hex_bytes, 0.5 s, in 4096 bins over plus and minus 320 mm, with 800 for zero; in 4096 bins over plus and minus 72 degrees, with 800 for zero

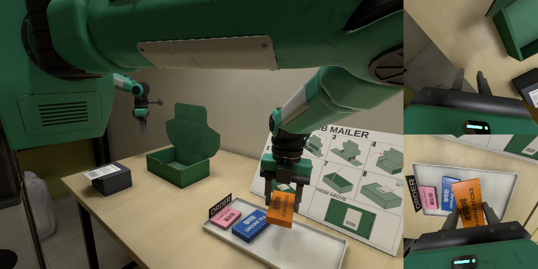R 199 324 496, 0 100 1, 91 0 -42, 57. L -296 289 1090, 0 100 0, 2 0 -100, 30. Base. Camera 436, 0 27 96, 100 1 0

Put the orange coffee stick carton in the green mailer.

9BC4DC7D48047EF5DF8417FF7FD802800800800B93800800800
